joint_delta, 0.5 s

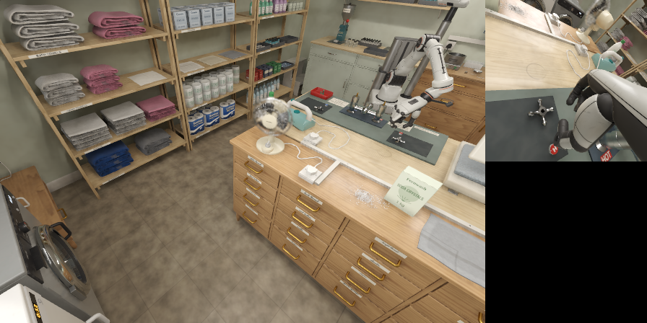R joints -10 28 84 -60 73 69, 730 0 940, 0 0 -100, 48 -88 0, 22, tips 23 35 155, 24 96 156, 9 62 105, -14 57 94, -30 56 84. Torso joints 436. Base. Camera 2167 -426 1662, -69 -29 -66, -40 91 2

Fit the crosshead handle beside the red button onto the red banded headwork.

R484581433486514541495t500504499i500500500m500500500r500500501l500500500 B500500500
